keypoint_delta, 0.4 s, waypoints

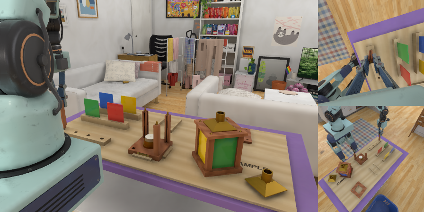R -365 275 785, 0 100 0, 43 0 90, 15. Base. Camera 406, 0 34 94, 100 0 0

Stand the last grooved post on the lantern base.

R525466486502501518498501485
